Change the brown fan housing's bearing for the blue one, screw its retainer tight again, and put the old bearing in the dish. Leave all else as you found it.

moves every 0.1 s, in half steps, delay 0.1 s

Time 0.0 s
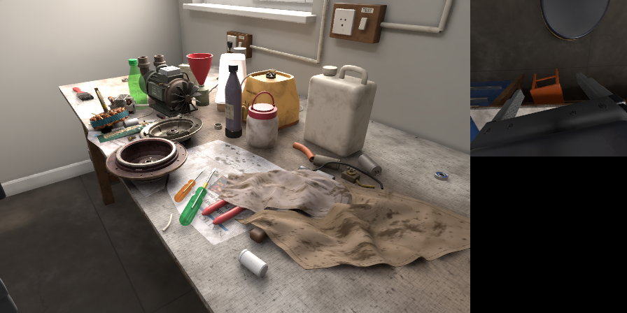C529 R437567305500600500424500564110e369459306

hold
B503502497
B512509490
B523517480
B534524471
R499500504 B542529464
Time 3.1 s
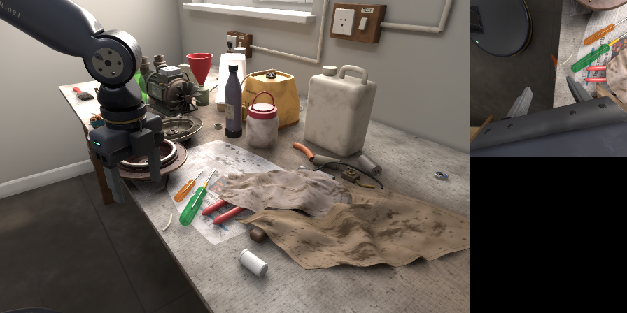C529 R459584371499600499568501573072e397470362

R527532590501580498500
R527532590501580498492
R527532590501578498500
R524532591501580498494
R524530586500576500500
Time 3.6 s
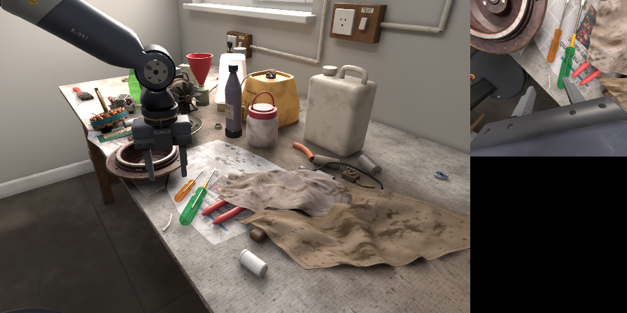C529 R467594397500600500600500506051e405480376

R522528576502566501497
R519522559503552499500
R512514541501538498500
R505506522501520498500
hold
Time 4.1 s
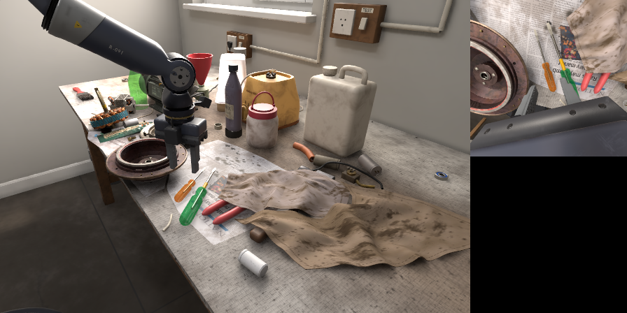C529 R471599411499600500594500465048e409489383

hold
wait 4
R497496496
hold
hold
hold
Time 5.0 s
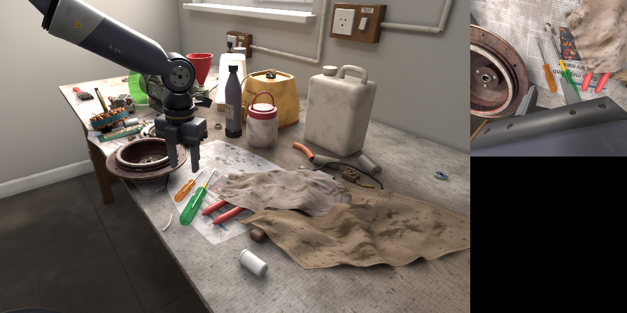C529 R471599411500600500593500464048e409489384

R498518495500500500490
R497536492500500500484
R495540491
R496534494
R497528496
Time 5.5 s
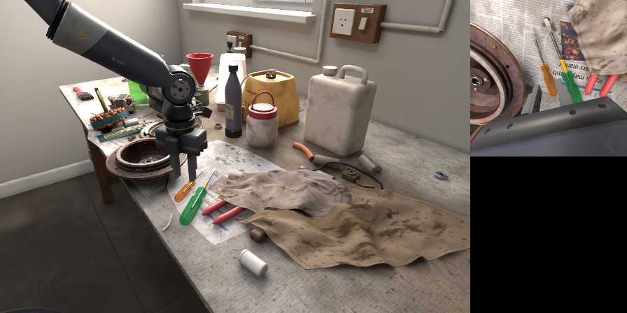C529 R470607410500600500593500464032e412493384

R498522499
R498518499
R498518499
R500518500
R501514498
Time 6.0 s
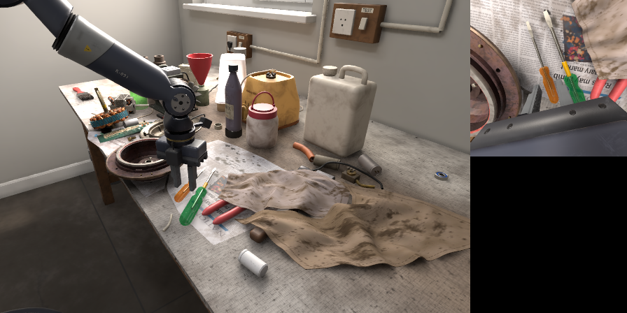C529 R470612410500600500593500464032e413495385

R499512497
R498510499
R498506499
hold
hold
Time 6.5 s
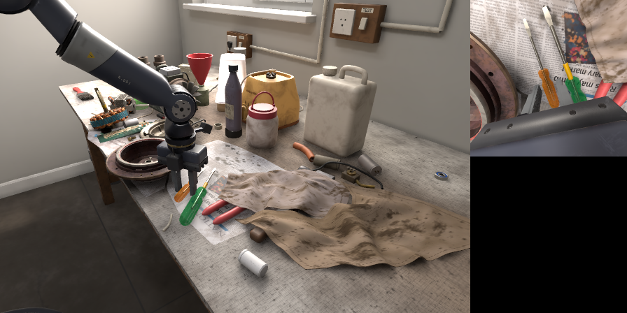C529 R470615409500600500593500464032e415498385

R498498499500500500468
hold
hold
R500498500
hold
hold
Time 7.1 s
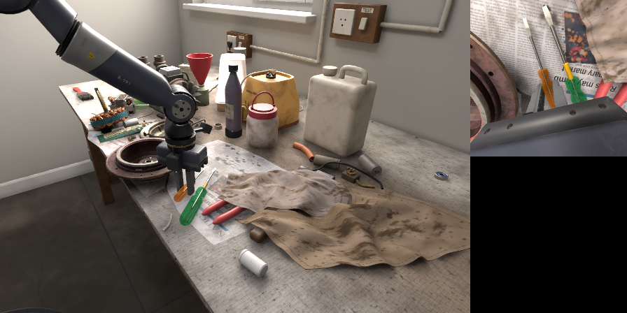C529 R470615410500600500593500464019e415498385

hold
hold
R498482499
R499464497
R499444497
R497430496
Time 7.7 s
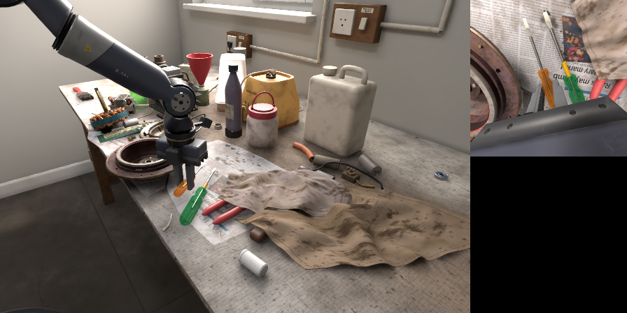C529 R470610409500600500593500464019e413495385

R491414491500508500500
R481412480500518500500
R462436463500536500500
R445470448500550500500
R438492440499556502500
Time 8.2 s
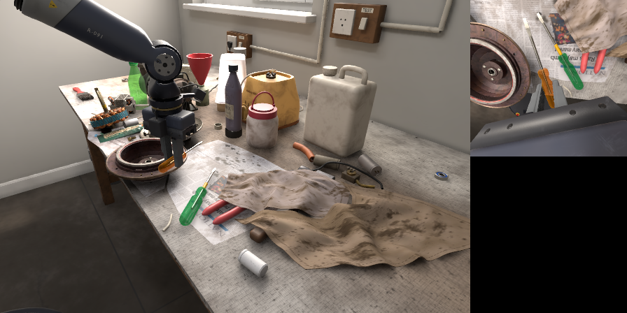C529 R463591402500600501581500442019e402478378

R441506442499554502500
R457530456500542500500
R473554472498526499500
R486562487
R495560496500502500500
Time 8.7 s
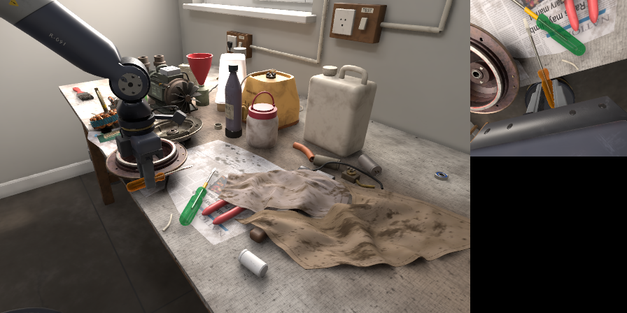C529 R453601392500600500558500419019e402477375

R500548500
R500540500
R498530499
R498524499
R498518499
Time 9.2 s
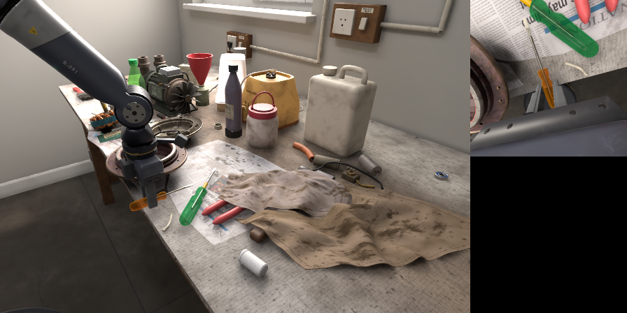C529 R453611392500600500558500419019e407482376

R498514499
R498510499
R501510498500500500523
R501506498
hold
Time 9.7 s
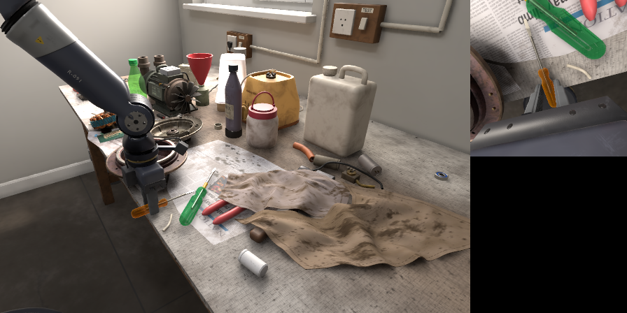C529 R453615392500600500558500419032e409485377

R498498499
hold
hold
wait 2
R498476499506500492504
R496454498513500482500
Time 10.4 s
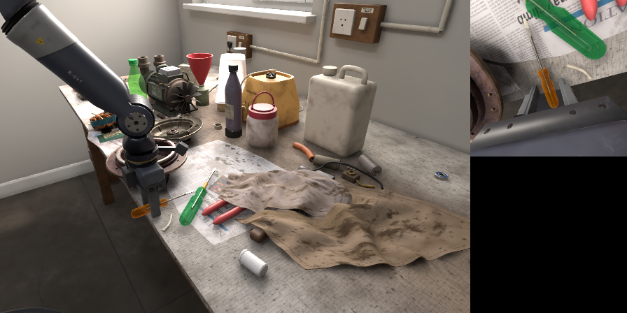C529 R453613392502600502558500419044e408483376

R493450497522500473500
R491460496527500466500
R492474494522500468500
R494488495515500476500
R497498496512500484500
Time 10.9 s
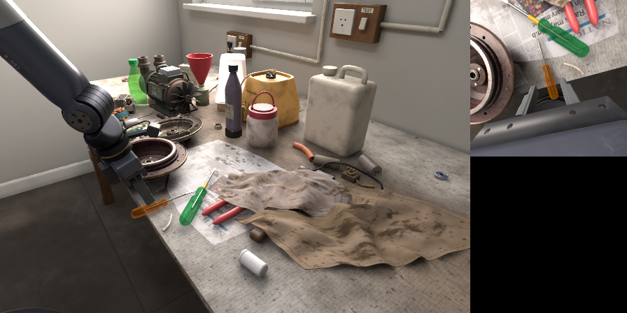C529 R451604391528594520558500419046e400473370

R498498495508500488503
R497498496506500492500
R496498498506500492495
R496498498506500492500
R496498498506500492500
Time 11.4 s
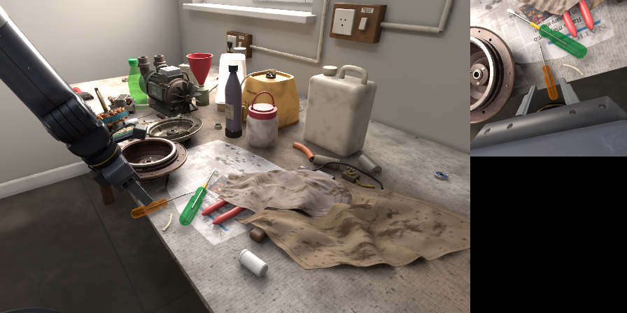C529 R451604390536590525558500418044e400473368

R496498498506498492500
R495498497507498490500
R495496497511500485500
R493496497516500479500
R492494494522500468500
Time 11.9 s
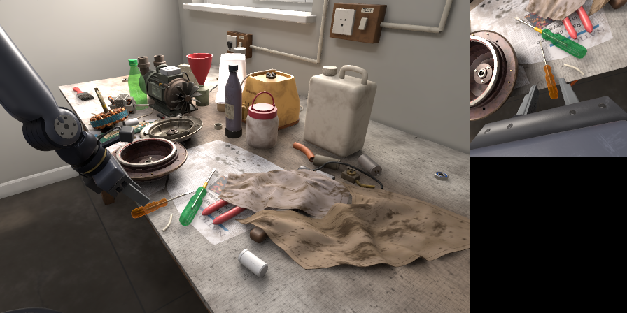C529 R449604390547581535558501419044e402474366

R490492489525500461500
R489490486528500460500
R488488488526500464500
R489490490521502470500
R491494496515500478500
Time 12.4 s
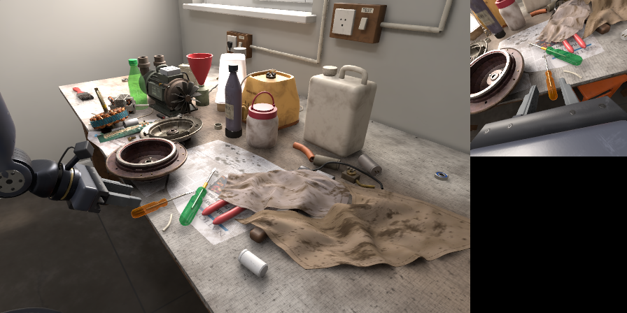C529 R446601387570553549558499418044e414487359

R494496499510500489500
R498498499504500495500
hold
hold
hold
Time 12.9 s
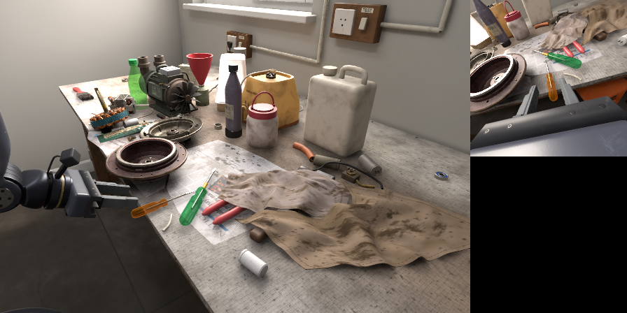C529 R446601386572547551558500418044e417490357

hold
hold
R499500502
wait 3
R501506503505500494500
R505514504510500487503
R510520507513498482500
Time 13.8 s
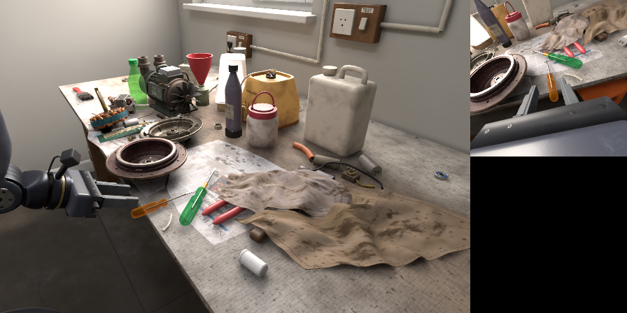C529 R446602387574543552558500418044e420496357

R512522508516498475496
R512526508520500472500
R510526507522500473495
R509526509520500472500
R511524510519500474496
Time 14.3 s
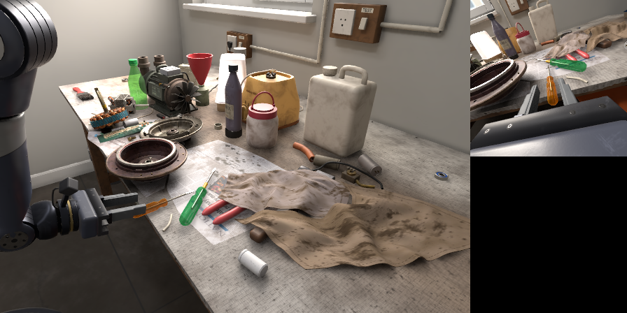C529 R449609389580515558558500419040e430523357

R522518519513500482500
R534510527508500488496
R534504527
R528502520
R520500514500500500500
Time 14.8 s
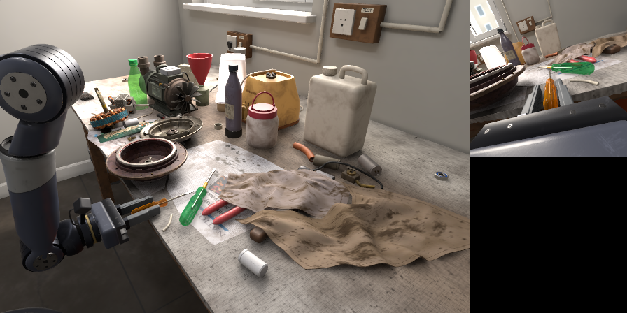C529 R456613395581500559559500419032e431531363

R513500510500500500496
R510500507
R511498505
R505498503
hold
